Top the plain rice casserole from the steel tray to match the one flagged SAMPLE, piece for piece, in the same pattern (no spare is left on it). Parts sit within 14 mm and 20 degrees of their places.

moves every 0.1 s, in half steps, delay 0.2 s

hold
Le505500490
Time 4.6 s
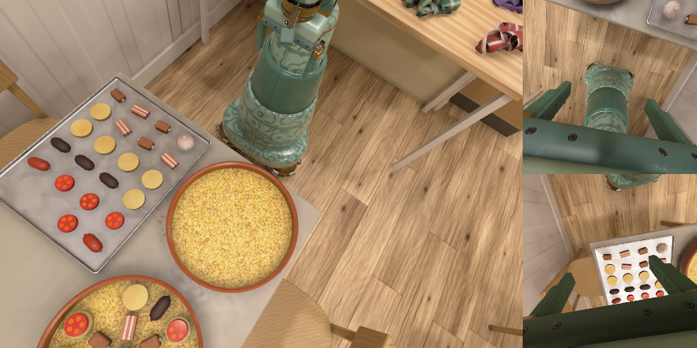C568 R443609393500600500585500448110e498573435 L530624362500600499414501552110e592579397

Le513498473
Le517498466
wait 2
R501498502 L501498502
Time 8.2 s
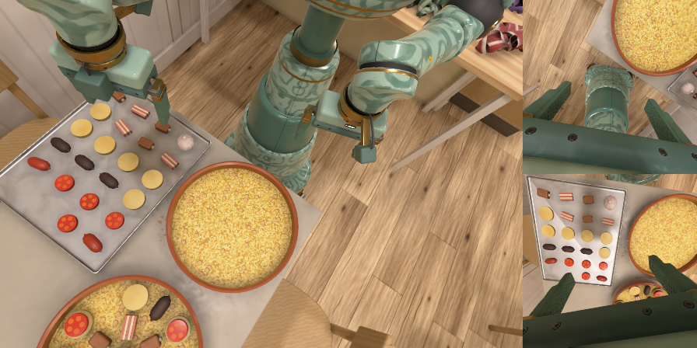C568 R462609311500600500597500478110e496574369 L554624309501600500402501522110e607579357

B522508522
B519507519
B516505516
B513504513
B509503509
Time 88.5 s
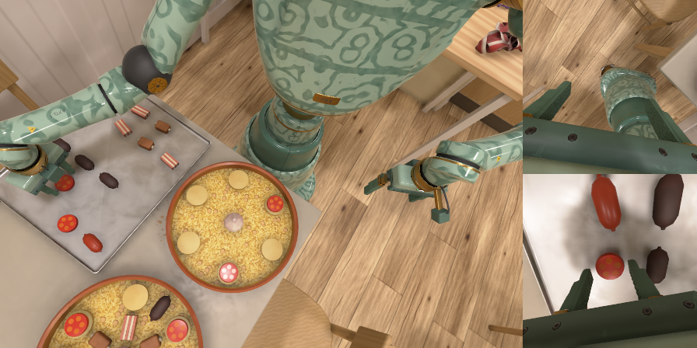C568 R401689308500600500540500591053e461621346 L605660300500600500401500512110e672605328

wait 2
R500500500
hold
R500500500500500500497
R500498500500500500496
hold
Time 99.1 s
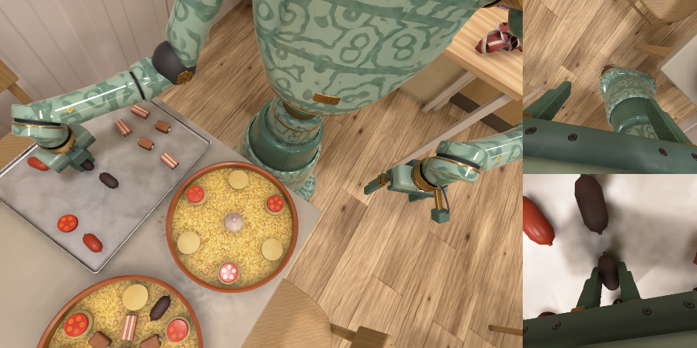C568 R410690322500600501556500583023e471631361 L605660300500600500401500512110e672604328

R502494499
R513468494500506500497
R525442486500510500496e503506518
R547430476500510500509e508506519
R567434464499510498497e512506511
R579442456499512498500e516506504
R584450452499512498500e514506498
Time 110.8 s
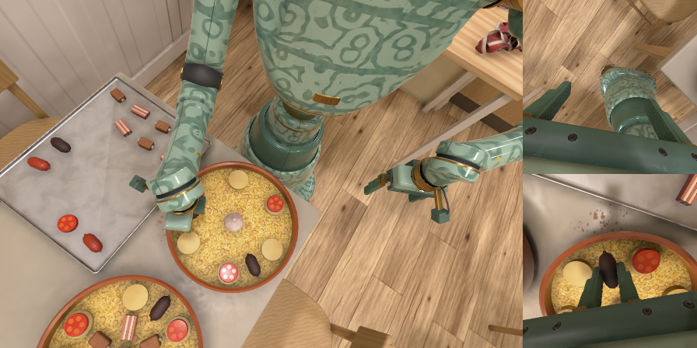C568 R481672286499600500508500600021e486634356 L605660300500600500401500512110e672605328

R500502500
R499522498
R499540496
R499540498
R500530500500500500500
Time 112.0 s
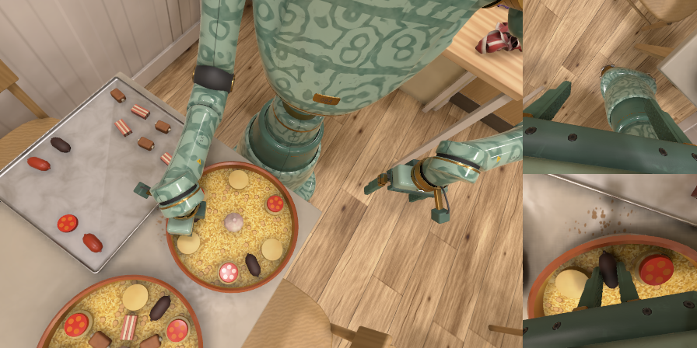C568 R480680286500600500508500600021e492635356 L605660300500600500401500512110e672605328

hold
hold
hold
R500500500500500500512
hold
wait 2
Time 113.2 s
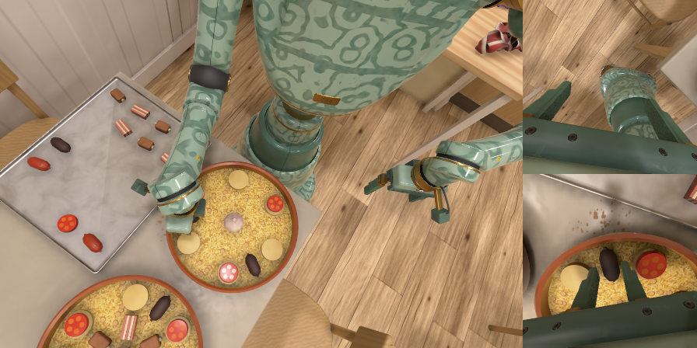C568 R480674286500600500508500600033e490634356 L605660300500600500401500512110e672605328

R405482553501514498500
R401492554500514500500
R399500555500514500500
R401504554502514499500e465494537
R401506554502516499500e468492532
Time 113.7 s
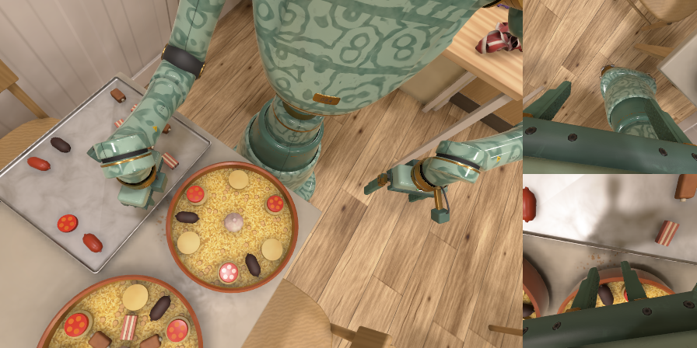C568 R455668299500600499521500598033e474633366 L605660300500600500401500512110e672604328

R401508554501516502500e475494528
R401510554501514502500
R401512554501514502500
R401512554500514500500
R403516553500514500500e489494491
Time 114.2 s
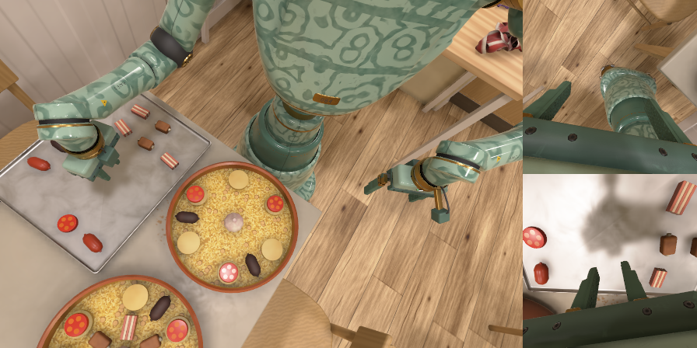C568 R429670314500600500534500594033e467631373 L605660300500600500401500512110e672605328

R403518551501514502500e493494477
R404524551501514502500e491492469
R404528551501514502500e482488461
R413536546501514502500e481486458
R432544537502514501500
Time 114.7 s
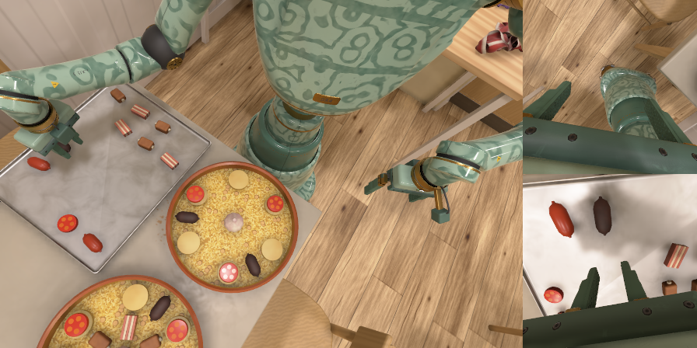C568 R403675328501600499545500589033e463629367 L605660300500600500401500512110e672605328

R457538523503512503500
R480518510
R497504503
hold
R502500499500500500500
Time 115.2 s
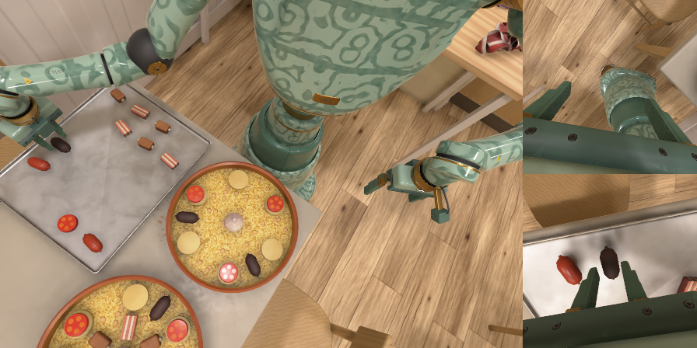C568 R393682333500600500552500585033e460626362 L605660300500600500401500512110e672605328

R502510499
R501528498500502500500
R503536497500504500500
R502530499498504501500
R501520502499504502500
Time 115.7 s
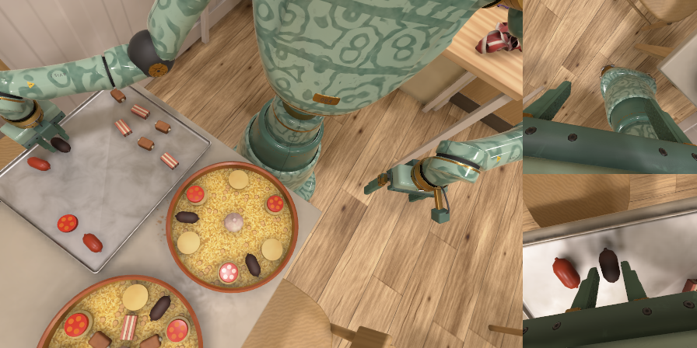C568 R393687333501600500554500584033e460626360 L605660300500600500401500512110e672605328

R500508500
hold
hold
hold
R500500500500500500497
R500500500500500500496
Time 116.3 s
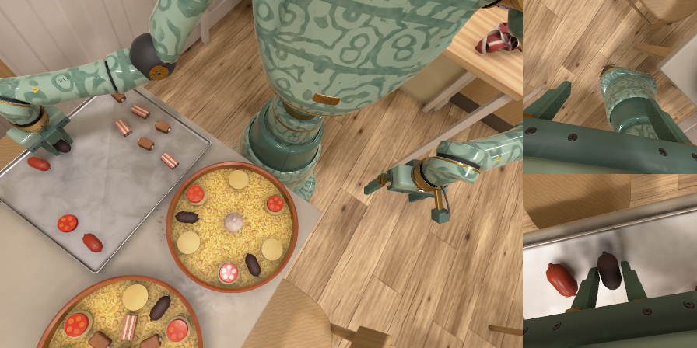C568 R393690333499600500555501583033e461626359 L605660300500600500401500512110e672605328

hold
R501498502500500500497
hold
R500500500500500500497
R500500500
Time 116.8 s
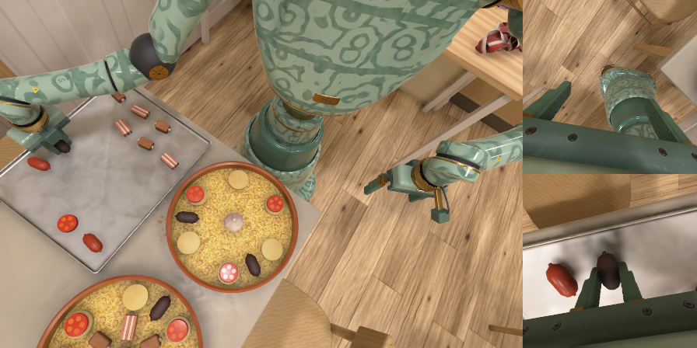C568 R393690333499600500555501583026e461626359 L605660300500600500401500512110e672605328

hold
hold
hold
R500500500500500500497
R500500500500500500496
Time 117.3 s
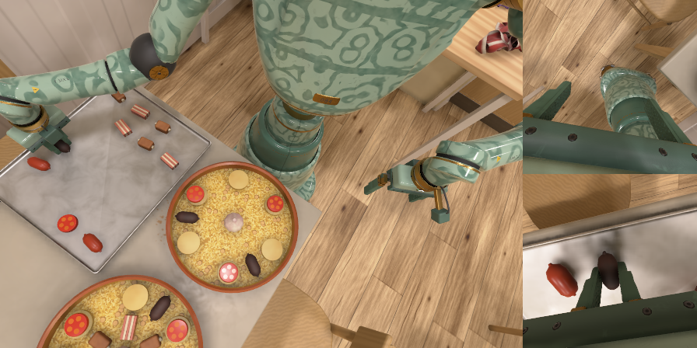C568 R393690333499600500555501583024e461626359 L605660300500600500401500512110e672605328

R514488498500492500509
R538466493500478500497e534518509
R566454489500468500500e552528520
R589456484500466500500e559532537
R605464482499464498496
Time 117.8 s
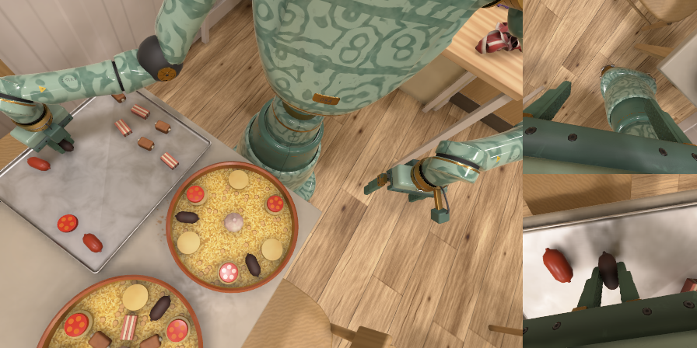C568 R401684332499600500544501590022e467630361 L605660300500600500401500512110e672604328

R610472478499464498509
R610476478501464498500
R611478480501464498509e541514546
R611480480499464498500e534510546
R613484479499464498500
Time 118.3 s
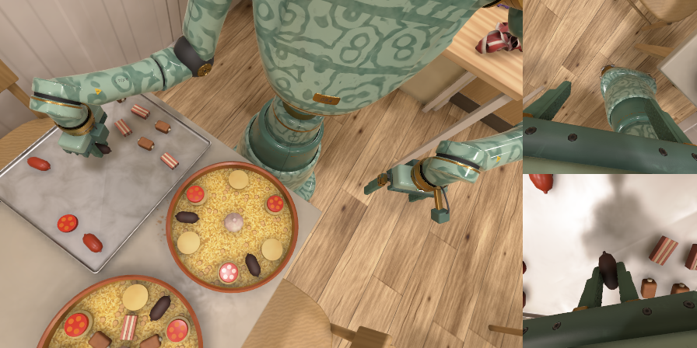C568 R429676326499600500513500599021e482636373 L605660300500600500401500512110e672605328

R613486479501464498500
R610486478501466498500e520502532
R612486478499466498500e509500531
R613486479499464498500
R613488479499464498500
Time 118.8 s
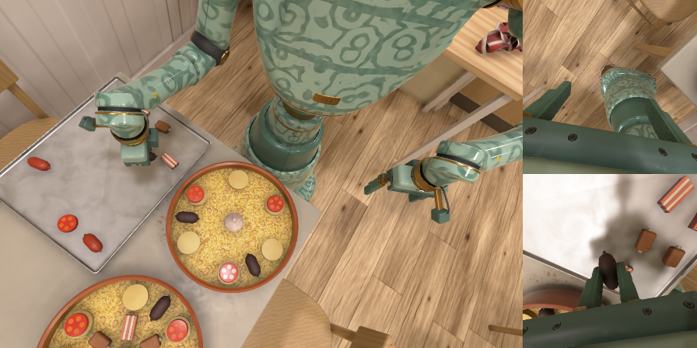C568 R458673320499600500481500598021e489637382 L605660300500600500401500512110e672605328

R613490479499464498500
R613490479499464498500
R613492479501464498500
R612492478501464498500e506502477
R610494478500464500500e511502474
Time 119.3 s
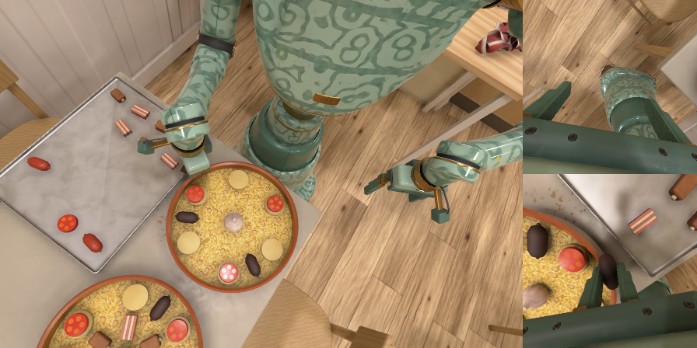C568 R487670314500600500450500587021e493637383 L605660300500600500401500512110e672605328

R610496478500464500500
R613498479499466498500
R606504479499466498500
R592512481499464498500
R565512487500472500500
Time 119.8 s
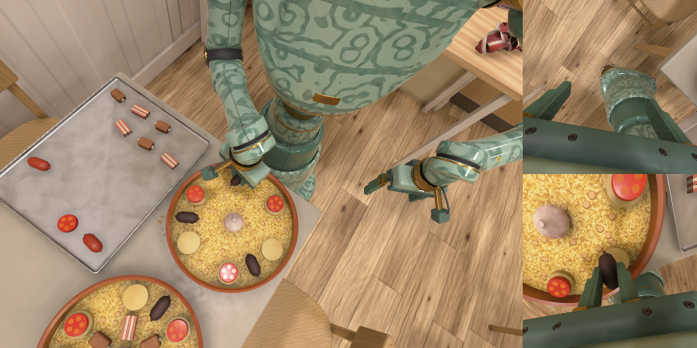C568 R516670309500600501426499567021e499638374 L605660300500600500401500512110e672605328

R532506495498486501500
hold
hold
hold
hold
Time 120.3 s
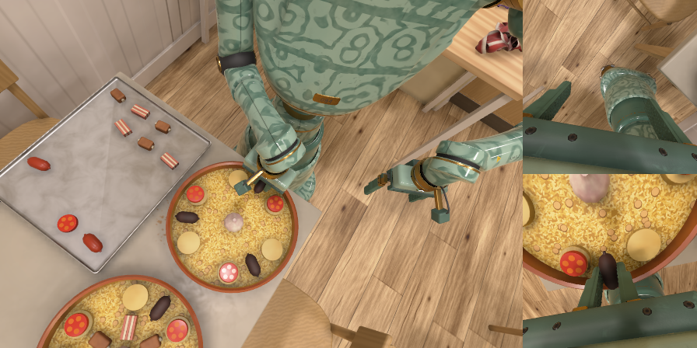C568 R525672307500600500418499557021e504637373 L605660300500600500401500512110e672605328

R500520500e507500510
R499540502499500498500e507500517
R499542502e503500516
R500530500e498500509
R500514500
R501504502
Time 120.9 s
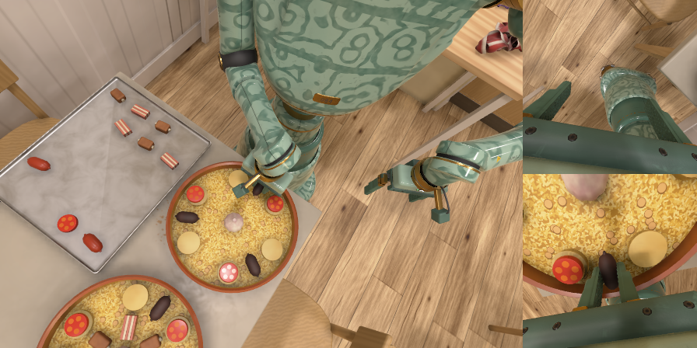C568 R525679307500600500418500557021e505637375 L605660300500600500401500512110e672605328

hold
hold
R500500500500500500512
hold
hold
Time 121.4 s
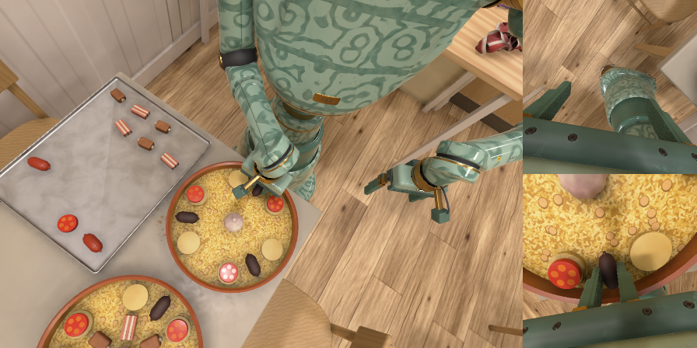C568 R525680307500600500418500557022e505637375 L605660300500600500401500512110e672605328

R500498500
R500494500
R500466500
R495440504500502500500
R470436519500516500500
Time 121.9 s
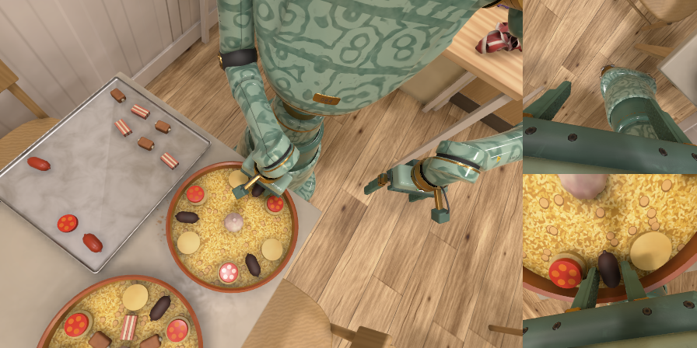C568 R525678307500600500418500557033e504637374 L605660300500600500401500512110e672605328

R442450536500530500500
R423470550502538499500
R416486556502540499500e450494558
R415496558502540499500
R413502559502538501500
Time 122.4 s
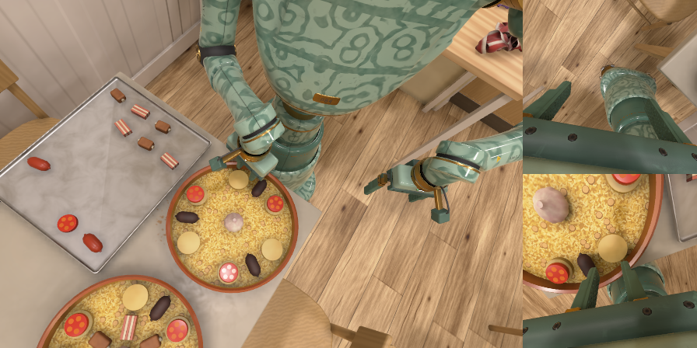C568 R513667315501600499432501573033e492637377 L605660300500600500401500512110e672605328

R411506559502538501500
R411508557501540502500
R411510559501540502500
R413510559502540501500
R411512559502540501500
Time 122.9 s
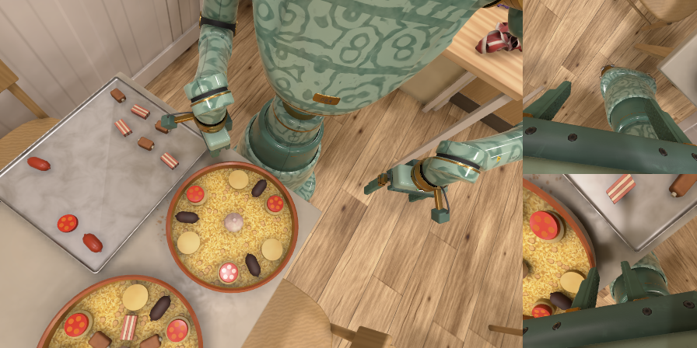C568 R488667331501600499464501593033e495634400 L605660300500600500401500512110e672605328

R411514559501540502500
R413514559501540502500e525492522
R413514559501538502500
R413516559502538501500
R413516559502540501500
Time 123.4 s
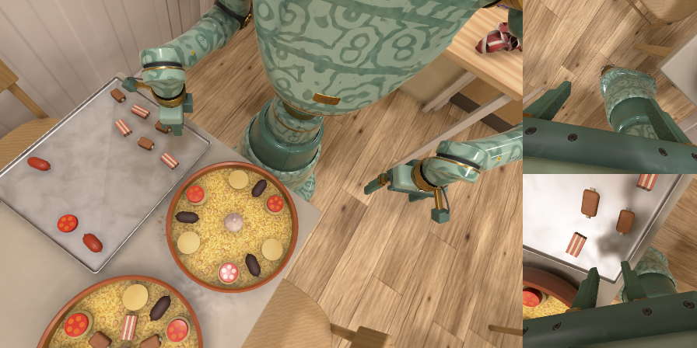C568 R467670345501600499496501600033e501632406 L606660300500600500401500512110e672605328

R412518557501540502500
R412518557501540502500
R415520558501540502500e482506487
R415522558501538502500e479510473
R415524558502538501500e480514454
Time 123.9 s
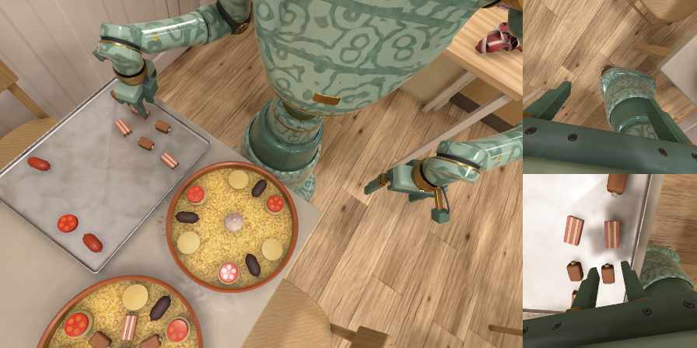C568 R445675360501600499531500595033e501633404 L605660300500600500401500512110e672605328

R418526553502540501500e476516438
R428530546502540501500e475514443
R444532537501536502500
R469522524501522502500
R490508509
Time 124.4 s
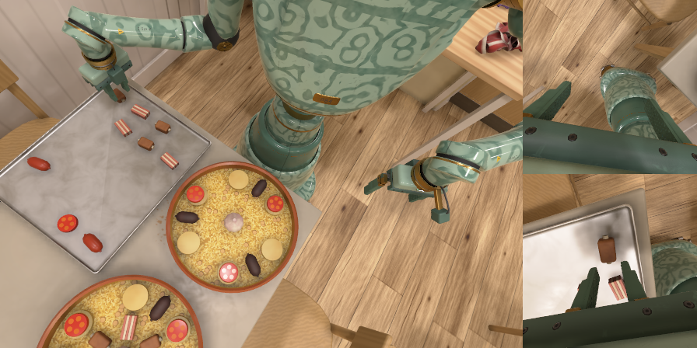C568 R423682374500600499564500577033e493636391 L605660300500600500401500512110e672605328

R499500502502502501500
hold
hold
R500514500500500500505
R500528500
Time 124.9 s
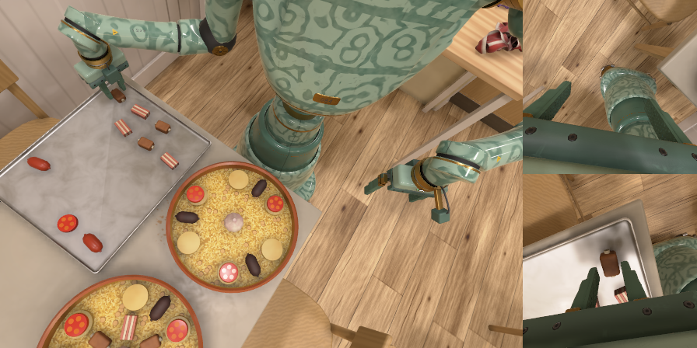C568 R422684375500600500567500574033e492636390 L605660300500600500401500512110e672605328

R500530500
R500522500
R501512502
hold
hold
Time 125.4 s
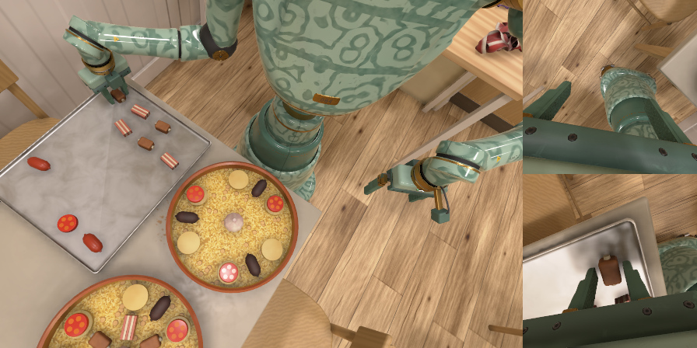C568 R422690375500600500567500574038e493637386 L605660300500600500401500512110e672605328

hold
R500500500500500500483
hold
hold
hold
R500498500e497498511
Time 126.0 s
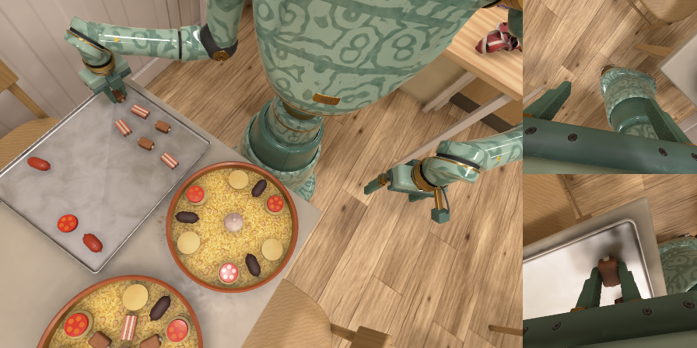C568 R422690375500600500567500574025e494637386 L605660300500600500401500512110e672605328

Re495496526
Re494494535
R514484490500504500500
R534462473500512500500e520498517
R555450453499520498500e533500507
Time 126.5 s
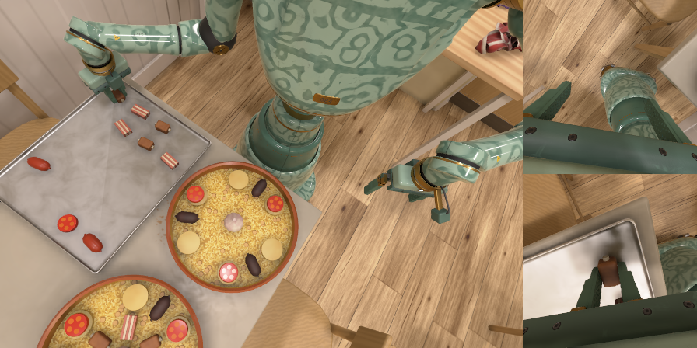C568 R423688375500600500568500574024e493636392 L605660300500600500401500512110e672605328

R571454437499522498500e540500501
R579462429499520498500e536496510
R582468426499520498500e524494526
R584472423499522498500e509492531
R583474421499522498500e503496518
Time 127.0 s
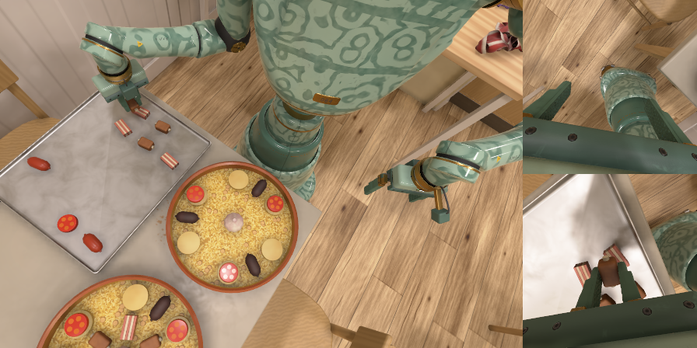C568 R441677358499600500580500560024e502635395 L605660300500600500401500512110e672605328

R583474419499520498500e500500500
R582476416499520498500e494504487
R579478414499520498500e492508473
R577480413499520498500e496510459
R576482411499520498500e503510445
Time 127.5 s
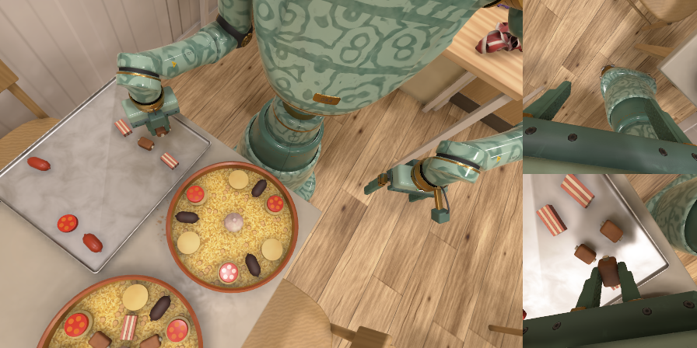C568 R460672339500600500589500545024e502635396 L605660300500600500401500512110e672604328

R574482410500522500500e506510436
R571482408498520501500e503508430
R569484407498520501500e501504427
R566484406499520498500e504498420
R566484404499520498500e506494415
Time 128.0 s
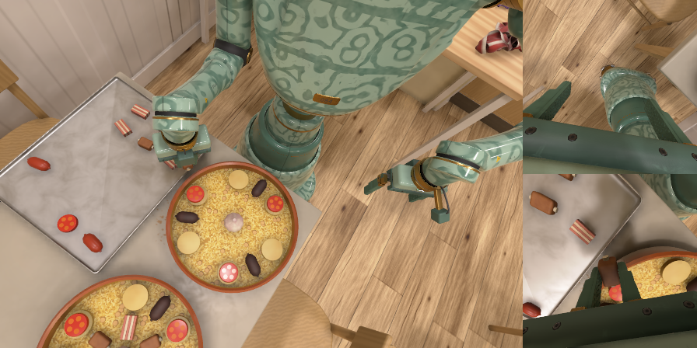C568 R479668315499600500596501528024e502637381 L605660300500600500401500512110e672605328

R563486402498520499500e512488413
R561488401498520501500e518484413
R559490402498520501500e520476413
R559494402498520501500e521470415
R554500407498520499500e519468423
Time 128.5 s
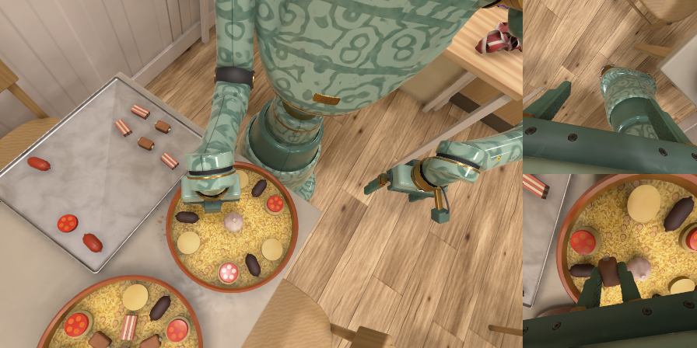C568 R498665287499600501600501507024e505634354 L605660300500600500401500512110e672605328

R547508418498520499500e523468435
R531510443498516499500e523476458
R515504475
hold
hold
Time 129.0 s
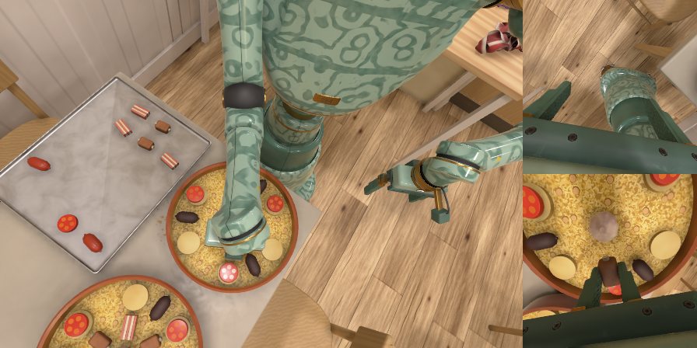C568 R507666269499600500600501492024e510627339 L606660300500600500401500512110e672605328

hold
hold
R501528502e493504506
R499552502e495506510
R499558502e495508510
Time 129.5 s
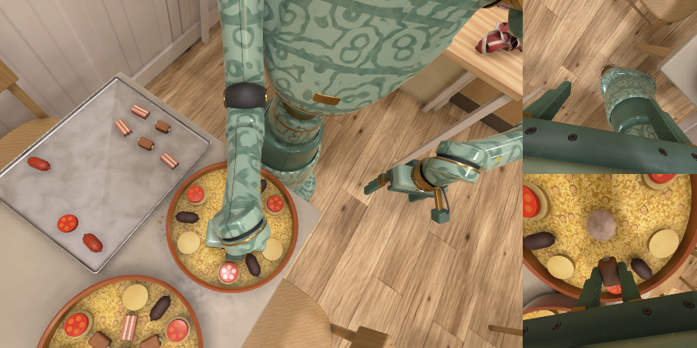C568 R507666269500600500600500492024e510627339 L605660300500600500401500512110e672605328

R500548500e492506509
R501536502e493504506
R501524502
R501514502
hold
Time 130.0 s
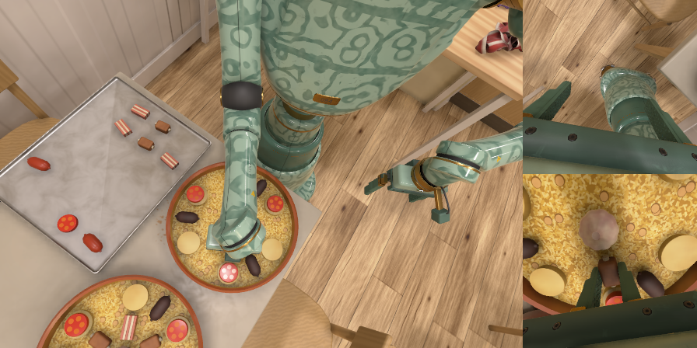C568 R507680270500600500600500492024e508629341 L605660300500600500401500512110e672604328

hold
hold
R500498500499500498514
hold
hold
hold
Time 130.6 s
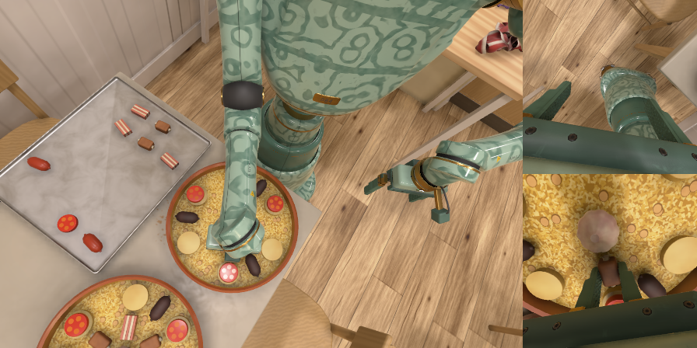C568 R507680270501600500600499492038e509629342 L605660300500600500401500512110e672605328

R500482500
R498448501
R487428512501494502500e460504499
R468428532501480502500e426512511
R450446556502468499500e403516531
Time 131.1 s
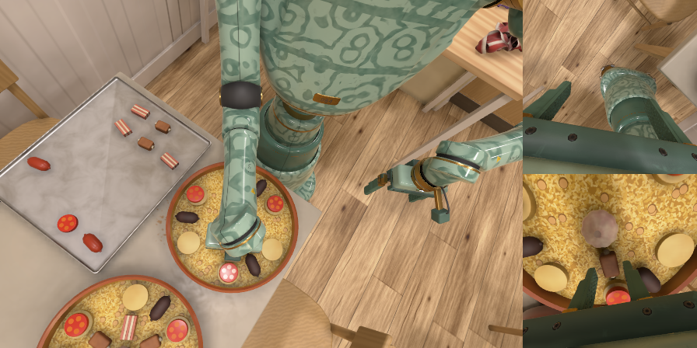C568 R507671270500600499600500494038e505629341 L606660300500600500401500512110e672605328

R436468573502464499500e396516549
R430490581502462499500e400512565
R426502582502462499500
R426508582504464499500
R427512584504464499500
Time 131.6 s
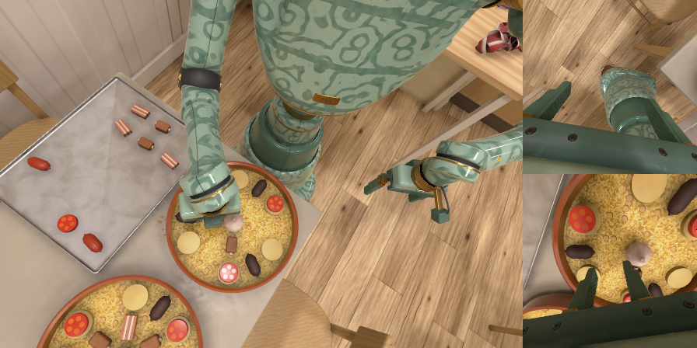C568 R491664288500600499597500525038e481633356 L605660300500600500401500512110e672605328

R427516584502464499500
R426520582500464500500e462496590
R427522580500464500500e470490588
R427524580502464501500e482488587
R429528579502464501500e509494581
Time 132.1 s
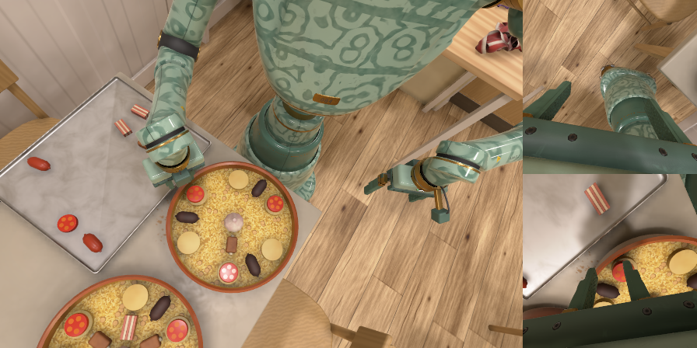C568 R474667307501600499585500552038e471633374 L605660300500600500401500512110e672605328

R431530578500466500500e533502571
R431534578500466500500e549506561
R431538577501464502500e553506547
R437544570501464502500e555506530
R450548558501464502500e551508512
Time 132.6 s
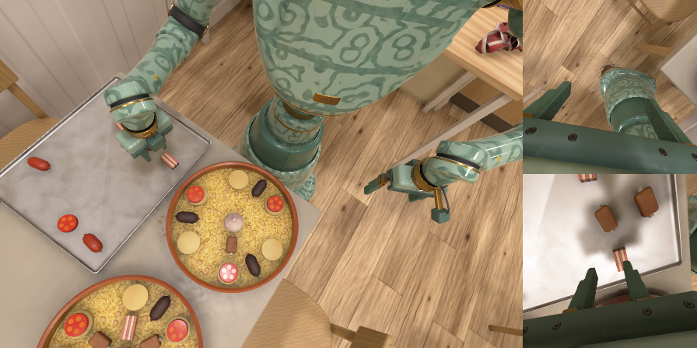C568 R453676330501600500561500579038e478632396 L605660300500600500401500512110e672605328

R469540538501472502500e538508501
R486522517
R497506503
hold
hold
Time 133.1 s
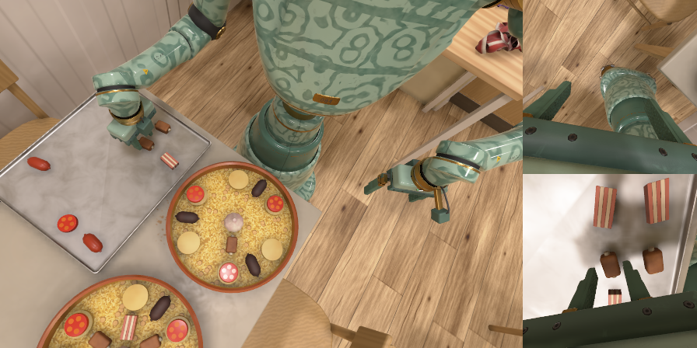C568 R446683338501600500545500589038e486634398 L605660300500600500401500512110e672605328

hold
hold
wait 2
R504514499500496500500e519506488
R506530498501492502500e536510479
R506532500501490502500e536508479
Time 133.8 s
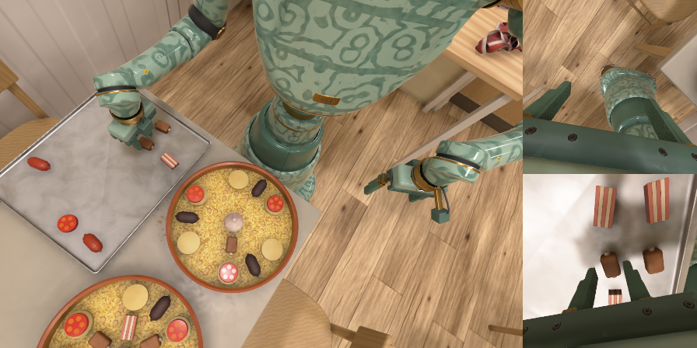C568 R446684338500600500544500590038e487634397 L605660300500600500401500512110e672605328

R504522501500492500500e525506484
R500512500500496500500
R500504500
hold
hold
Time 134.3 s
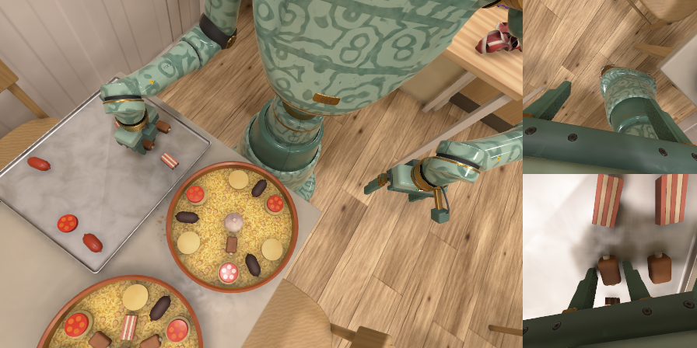C568 R447690338500600500539500592038e493636393 L605660300500600500401500512110e672605328

hold
hold
hold
R499500502
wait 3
R500498500500500500483
hold
hold
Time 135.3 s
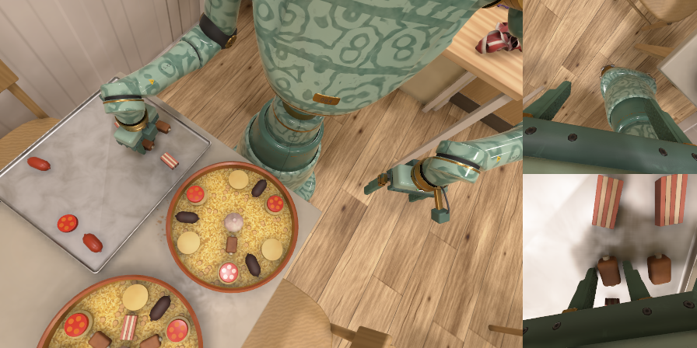C568 R447690338500600501540500592038e493636394 L605660300500600500401500512110e672605328

hold
R509486495500494500500e506500498
R525462484500484500500e504500499
R545446470500476500500e495498504
R565446458500474500500e484498503
